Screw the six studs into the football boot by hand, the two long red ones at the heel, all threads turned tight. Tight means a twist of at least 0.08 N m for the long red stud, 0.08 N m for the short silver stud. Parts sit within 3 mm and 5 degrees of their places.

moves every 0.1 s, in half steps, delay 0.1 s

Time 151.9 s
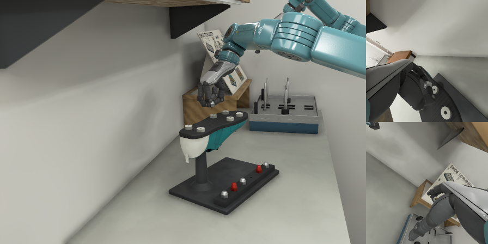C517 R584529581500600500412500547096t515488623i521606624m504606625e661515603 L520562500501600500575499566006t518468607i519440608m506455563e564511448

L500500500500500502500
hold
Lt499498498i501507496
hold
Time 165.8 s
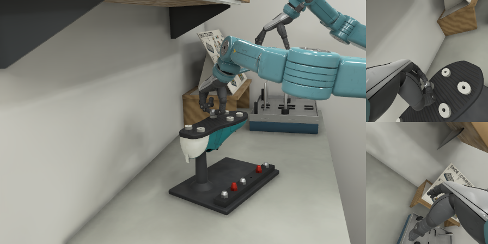C517 R584529581500600500412500547096t515488623i521606624m504606625e661515603 L520569500500600499561499421005t518468606i518439607m507456566e560526414

L496502503502598500500t500499500i500501500m500500501
L498500502502576500500t500501500i500499500m500500502
L498502500502506500500t500502500i500498500
L498502498500440500500t499503500i499498499e507478472
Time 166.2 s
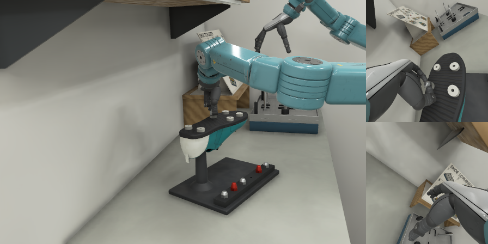C517 R584529581500600500412500547096t515488623i521606624m504606625e661515603 L520569500500600500509500400006t519469607i518438608m507457566e559531418

L500500498500408500500t499503501i499497500
L502498500500402500500t499504500i499495500m500500502
L502500500502400500500m500500505
L502500500502396500500m500500506e495488529
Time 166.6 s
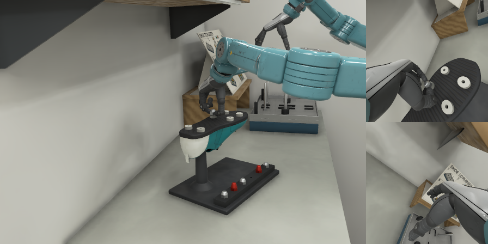C517 R584529581500600500412500547096t515488623i521606624m504606625e661515603 L520569500500600499566499425013t517473607i517434608m507457568e560526413

L502500498500390500500
L500498500500386500500t500499500i500501500m500500503
L502498502500384500500t500495500i500505500
L502500502500382500500e500486608
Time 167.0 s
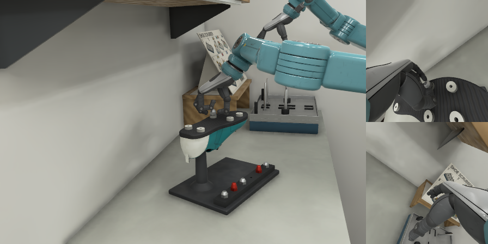C517 R584529581500600500412500547096t515488623i521606624m504606625e661515603 L520569499501600500600499493014t517474607i517433608m507457573e559523423

L504502499498390500500t500496500i500505500
L504500499498406500500t500501499i500500499e513486589
L502502500498456500500t500499499i500501499m500500499
L498500500500520500500t501497498i501503498m500500497e501488482
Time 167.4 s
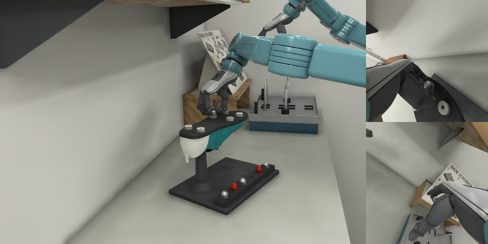C517 R584529581500600500412500547096t515488623i521606624m504606625e661515603 L520569500500600500580500560009t517471606i518437607m507457574e560521443

L498500498500572498500t501495498i501505498
L498500498500602498500t501495498i501505498m500500497
L498500500500614500500t500495498m500500497
L496500501502618500500t500495498m500500497
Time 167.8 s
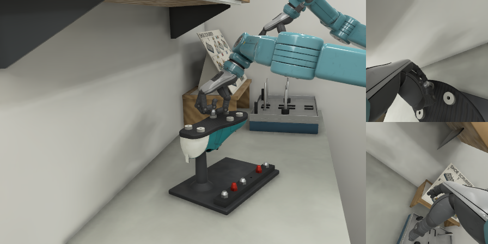C517 R584529581500600500412500547096t515488623i521606624m504606625e661515603 L520569500500600499599500511006t518469606i518439606m507457570e560520433

L496500501502616500500i501505499m500500497
L496500501500612500500m500500497e506524436
L496500501500608500500m500500497
L496500503502602500500m500500497
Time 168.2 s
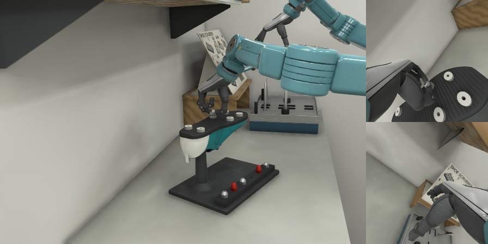C517 R584529581500600500412500547096t515488623i521606624m504606625e661515603 L520569500500600499577499436006t518469606i519439607m507457567e560525416

L496500503502600500500t500497498i500504498
L496500503502598500500t500499499i500501499m500500501
L498500502502586500500t500501500i500499500
L498500500502522500500t499502500e499504506
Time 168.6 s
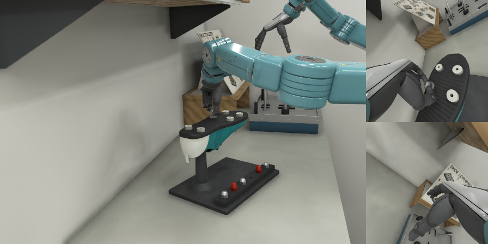C517 R584529581500600500412500547096t515488623i521606624m504606625e661515603 L520569500500600499518499402006t519469606i518439607m507457565e559531416

L498500498502450500500t499503500i500498500
L500500498500412500500t499503501i500497500
L502500500500404500500t499504500i499495500m500500502e509468482
L502500500502400500500m500500505
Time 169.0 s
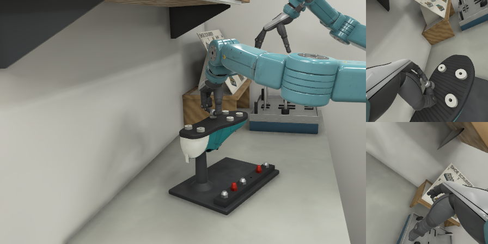C517 R584529581500600500412500547096t515488623i521606624m504606625e661515603 L519569500500600499549499413011t518472607i518436607m507457566e560529414

L502500500502396500500i499497500m500500506e497486525
L502500500500392500500m500500505
L500500500500386500500m500500503
L500498500500382502500t500495500i500505500m500500502e495476593
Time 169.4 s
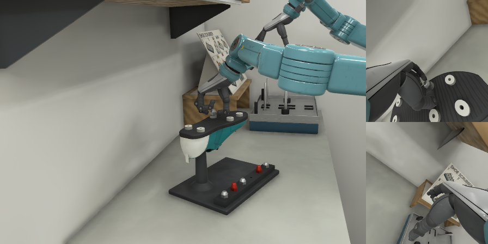C517 R584529581500600500412500547096t515488623i521606624m504606625e661515603 L520569500501600500595499469015t517475606i517432607m507457572e560525418

L502498500500382500500t501495500
L504500499500390500500
L504502501498404500500t500502500i500500499e512486595
L502502502498428498500t500500499i500501499e516476576
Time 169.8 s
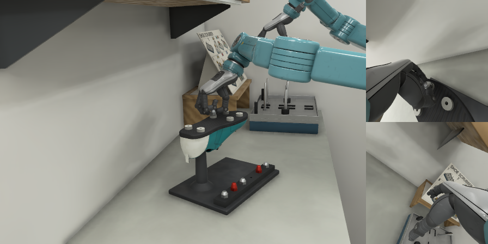C517 R584529581500600500412500547096t515488623i521606624m504606625e661515603 L520569499500600501589500546009t517471607i518437608m507457574e559522437

L502498502500464500500t500498498i500503498m500500497
L502500500500490500500t501495498i501505499
Lt500499500i500500501m500500501
Lt500499501
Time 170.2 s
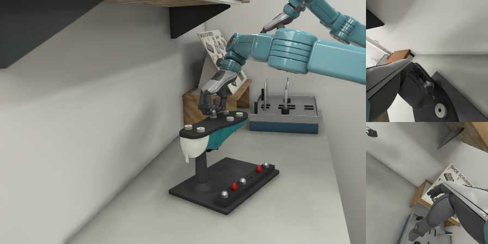C517 R584529581500600500412500547096t515488623i521606624m504606625e661515603 L521569500500600500575500566007t518470605i518439606m507457571e562519447

L500500500500504500500t500499500i500500501
L498500498500536500500t500497499i500503499m500499498
L498500498500576498500t501496498i501505498m500500497
L498500498500604498500m500500497e492498402
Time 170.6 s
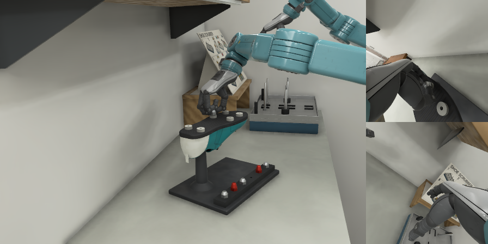C517 R584529581500600500412500547096t515488623i521606624m504606625e661515603 L520569500500600500585500552006t518469606i518438607m507456573e561519444

L496500499502614500500t500494498i501505498m500500497
L496500499502618500500m500500497e501510398
L496500501500618500500m500500497
L496500501500612500500m500500497
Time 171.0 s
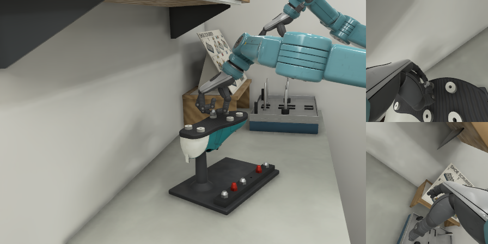C517 R584529581500600500412500547096t515488623i521606624m504606625e661515603 L520569500501600499597499475005t518468606i518439607m507457569e560520424

L496500501502606500500m500500497
L496500501502602500500
L496500503502600500500m500500497
L496500503502600500500t500497499i500503499m500500499
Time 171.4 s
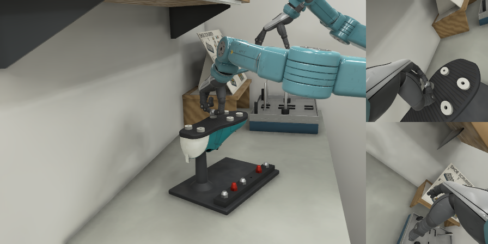C517 R584529581500600500412500547096t515488623i521606624m504606625e661515603 L520569500501600499554499416005t517468606i518439607m507457566e560526414

L496500503502602500500t500499500i500501500m500500501e486546547
L496500503502592500500t500501500i500499500
L498502502502524500500t499502500i500498500
L500502500502446500500t499503500i500498499
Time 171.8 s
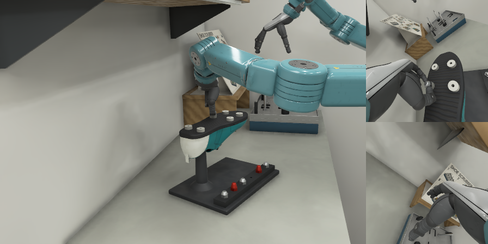C517 R584529581500600500412500547096t515488623i521606624m504606625e661515603 L519569500500600499493499400006t518469607i518438608m507457566e558533422

L501500496500404500500t499503501i500497500
L502500498500398500500t499505500i499495500m500500502
L502500500502398500500t500503499m500500505
L500500500502396500500t500502499m500500506e498492513
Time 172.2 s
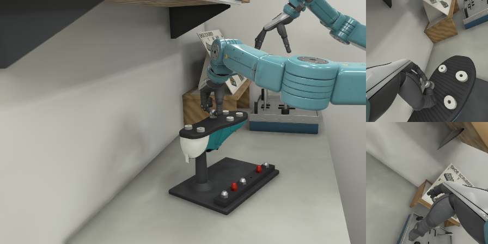C517 R584529581500600500412500547096t515488623i521606624m504606625e661515603 L520569500500600499554499416013t517473607i518434608m507457567e560531414

L500498498502392500500m500500505
L502500500500386500500m499500503
L502500500500382500500t501496500i501504500m499500502
L502500502500382500500i501505500
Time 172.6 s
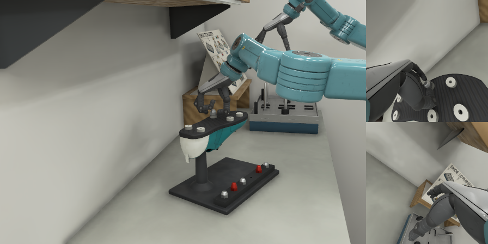C517 R584529581500600500412500547096t515488623i521606624m504606625e661515603 L520569499501600500598499478015t517474606i517432608m506457573e559528420

L502500500498384500500t500496500e501484606
L504502501498388500500t500499500i500505500e512464608
L502500502498420500500t500501499i500501499e519450578
L500498500498488500500t500497499i500504498m500500498e510462512
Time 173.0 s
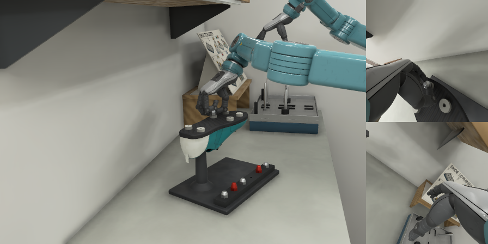C517 R584529581500600500412500547096t515488623i521606624m504606625e661515603 L520569500500600500584500554008t518471606i518438608m506457574e559524440

L498498498500554500500t500495498i501505497m501500497
L497502496500594498500m501500497
L498500498500612500500t500496499m500500497
L498500500500618500500t500495499i500504499m500500497
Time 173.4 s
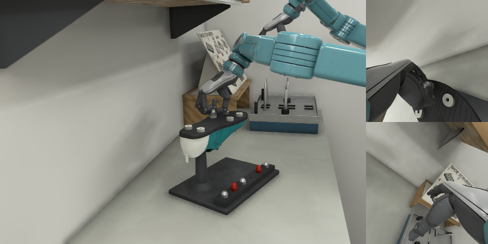C517 R584529581500600500412500547096t515488623i521606624m504606625e661515603 L520569500500600499598500518006t518469605i518440606m507457571e560520435

L496500501502616500500m500500497
L496500501502612500500m500500497e507524428
L496502501502608500500i501505498m500500497
L496502501502604500500
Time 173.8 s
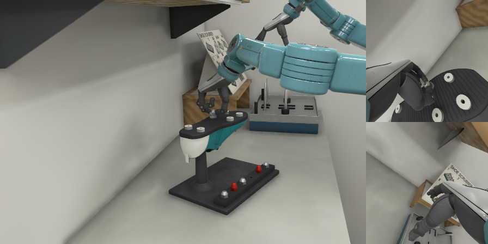C517 R584529581500600500412500547096t515488623i521606624m504606625e661515603 L520569500500600499580499441005t518468606i518439607m506457567e560524417

L496502501502600500500t500497498m500500498
L496502503500598500500t500499499i500502499m500500499
L496500503500596500500t500501500i499500500m500500501
L496500503502544500500i500499500e496508521
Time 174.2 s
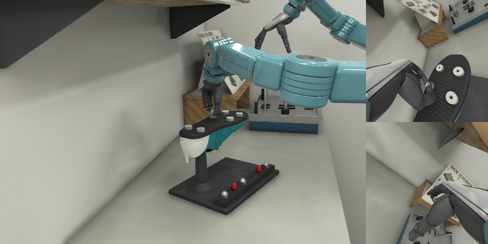C517 R584529581500600500412500547096t515488623i521606624m504606625e661515603 L520569500500600499523499403005t519468606i518439607m506457565e560530415

L498502500502468500500t499502500i500498500
L499500496500420502500t499503500i500497500
L502500498502406500500t499504500i499496500
L500500500502402500500t499504500i499495500m500500504
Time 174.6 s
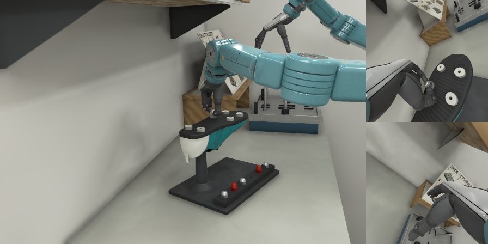C517 R584529581500600500412500547096t515488623i521606624m504606625e661515603 L519569500500600499544499410009t518471606i518437607m506457566e560529415

L500500500500396500500m500500506
L502498500500392500500m500500506
L502498500500388502500m500500504
L502500500500384500500t500497500i500503500m500499503
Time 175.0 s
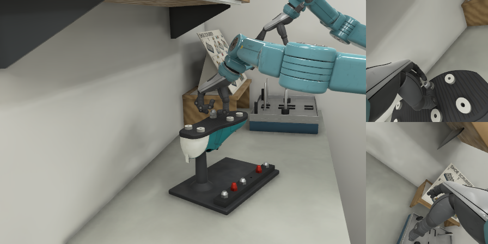C517 R584529581500600500412500547096t515488623i521606624m504606625e661515603 L520569500501600500593499464014t517474606i517432607m506457572e560524418

L502500500500382500500t500495500i500505500
L502500500500386500500
L504500501498398500500t500499500i500505500e508496598
L502502502498426500500t500501500i500501500e512484577
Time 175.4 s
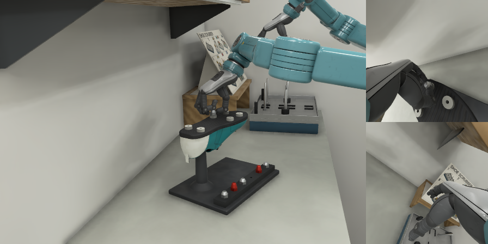C517 R584529581500600500412500547096t515488623i521606624m504606625e661515603 L520569500500600501591500542010t517471607i518436607m506456574e559522436

L500502500500488500500t500499499i500501499m500500498
L500498498500548500500t501495498i501505498m500500497
L499500496500590498500t501494498m500500497
L498500498500608498500t500501500i500499500m500500502
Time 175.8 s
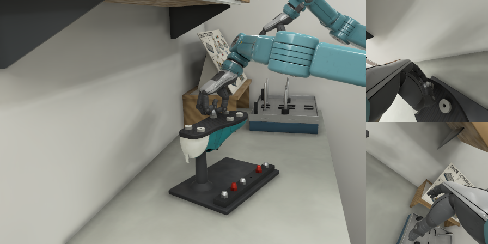C517 R584529581500600500412500547096t515488623i521606624m504606625e661515603 L520569500500600500592500540007t518470606i518439607m507456572e560520440

L496500501500616500500t500498500i500501500m500500501
L496500501502618500500t500496499i500503499m500500498e505522406
L498500500502614500500t500495498i501504498
L496500501502610500500t500494498i501505498m500500497
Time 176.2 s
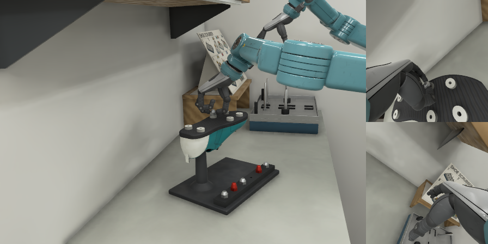C517 R584529581500600500412500547096t515488623i521606624m504606625e661515603 L520569500500600499592499461006t518469606i518439607m507456571e560523421

L496502503502604500500i501506498m500500497
L496500503502600500500m500500497
L496500503502598500500t500497499i500503499m500500499
L496502503502598500500t500500499i500500499m500500502
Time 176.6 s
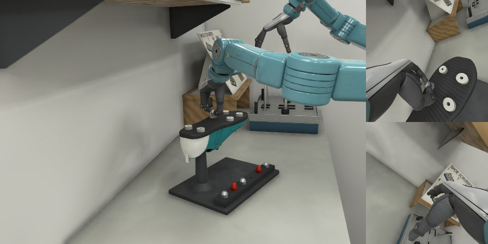C517 R584529581500600500412500547096t515488623i521606624m504606625e661515603 L520569500500600499542499409006t518469607i518439607m507456568e560529414

Lt500501499i500499499e495510525
L498502500502484500500t500502500i500498500
L500500498500426500500t499503500i500497500
L502498498500406500500t499504501i500496500
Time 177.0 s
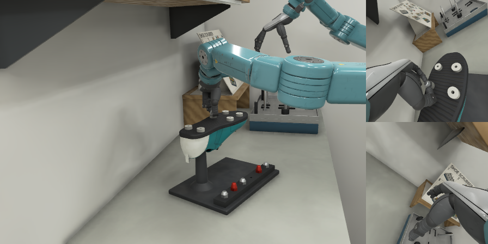C517 R584530581500600500412500547096t515488623i521606624m504606625e661515603 L519569500500600499525499403008t518470606i518438607m507456570e559531417

L502498500502402500500t499504500i499496500m500500501
L500500500502398500500i499497501m500500503e502468512
L500500500500394500500t500501500i499498501
L502498500500390500500m500500503
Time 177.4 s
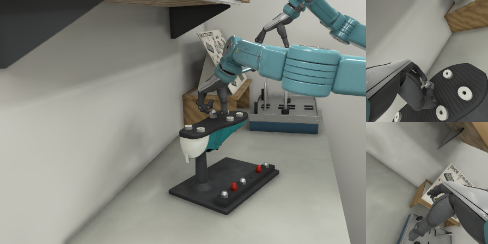C517 R584529581500600500412500547096t515488623i521606624m504606625e661515603 L520569500500600500582499443015t517475606i517433607m507456572e560525414

L502498500500384500500t500498500i500502500e495474582
L502500500500382500500t501495500i501505500
L502500500500384500500
L504502501498396500500t500496500i500505500e507496602
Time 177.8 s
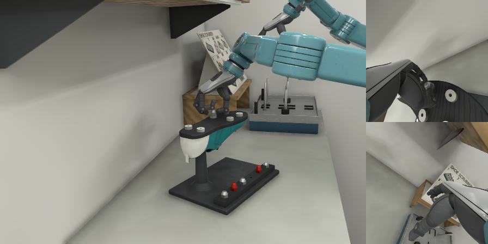C517 R584529581500600500412500547096t515488623i521606624m504606625e661515603 L520569499500600500598500521011t518472607i518436608m507456574e560520430

L502502502498414500500t500500499i500501499
L502500502500446500500t500499498i500502498m500500498e510492555
Lt500497498i501503498m500500497
Lt501495498i501505498m500500497
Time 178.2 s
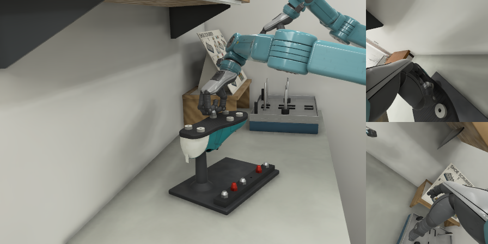C517 R584530581500600500412500547096t515488623i521606624m504606625e661515603 L520569500500600500575500566008t518471605i518439607m507456573e561519446

Lm500500497
Lt500495499i500504499m500500497
L500502500500518498500i501505499m500500497
L498502498500554498500m500500497
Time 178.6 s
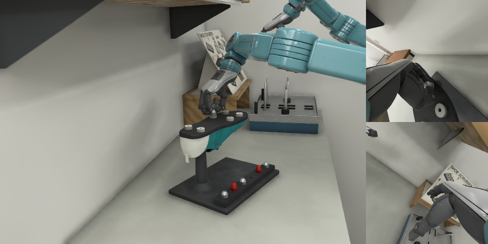C517 R584529581500600500412500547096t515488623i521606624m504606625e661515603 L521568500500600500576500565006t518468606i518439607m507456569e562518447

L497504496500586500500m500500497
L496504499500606500500m500500497e493504398
L496504499500614500500
L496504499500618500500m500499497e503518398
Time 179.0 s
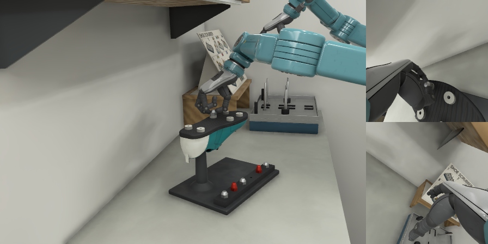C517 R584529581500600500412500547096t515488623i521606624m504606625e661515603 L520568500500600500600500509005t518468606i519440607m507456565e560518432

L496504501500616500500
L496504501500610500500
L496504501502606500500
L496504501502602500500
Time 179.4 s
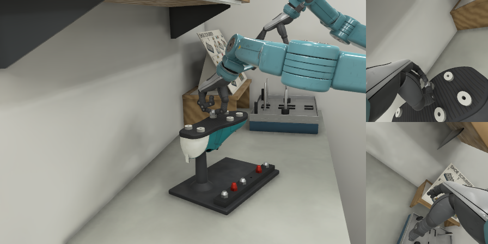C517 R584529581500600500412500547096t515488623i521606624m504606625e661515603 L520568500500600499576499435006t518468606i519440608m507455563e560523416

L496504501502600500500i500505498e495526505
L496504503500600502500t500498499i500502499
L496504503500602502500t500501500i501500500e486540556
L498504502502566500500i500499500
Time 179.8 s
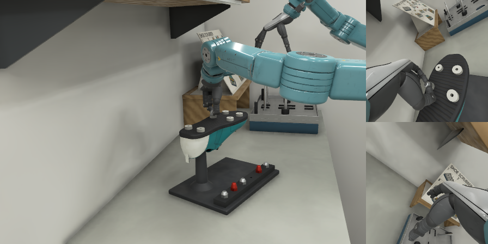C517 R584529581500600500412500547096t515488623i521606624m504606625e661515603 L520568500500600499515499401006t518468606i518439608m507455563e560528416

L498504500502490498500t499502500i500498500
L500502498500428500500t499503501i499497500
L501500496500404502500t499505502i500496500
L502498498502402500500t499505500i499495500m500501505e511466470
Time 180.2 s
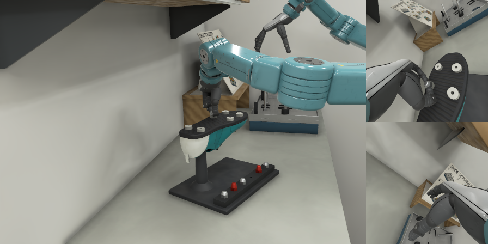C517 R584529581500600500412500547096t515488623i521606624m504606625e661515603 L519569500500600499529499404010t518471607i518437608m507455563e559531417

L500500500502402500500t499503499i499496500m500501506
L500500500500400500500m500500506
L502500500500394500500m499500506
L502498500502388500500t500499500m499500505
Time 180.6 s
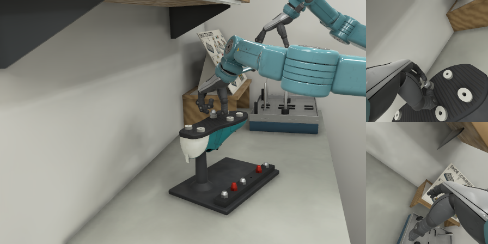C517 R584529581500600500412500547096t515488623i521606624m504606625e661515603 L520569500500600499584499446016t517475606i517432608m507456569e560525415

L502498500500384500500t501495500i501505500m500501505e495476582
L502500500500382500500
L502500500498386500500i500505500m500500501e503488605
L502502502498394500500t500501500i499500500e510492606
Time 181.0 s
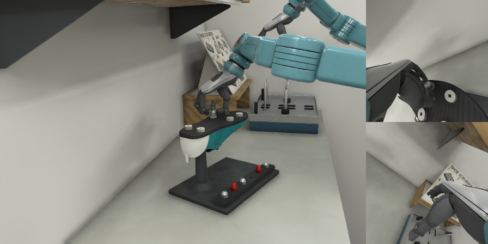C517 R584529581500600500412500547096t515488623i521606624m504606625e661515603 L520569499500600501597500524010t517471607i518436608m506457574e559521430

L502502502498430500500t500500499i500501499m500500499e513486569
L502502500500498500500t500498498i501503498m500500497
L498500498500560500500t500495498i501506498e496488444
L498500498500598498500t500500501i500500501m500500501
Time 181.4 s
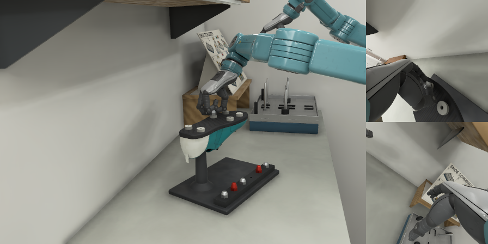C517 R584530581500600500412500547096t515488623i521606624m504606625e661515603 L520569500500600500586500550007t518470605i518438607m506457572e561519443

L498500500500612500500t500500501
L498500500502618500500t500498500i500501500m500500501
L498500500502616500500t500495498i501504498m500500497
L496500501502612500500i501505497
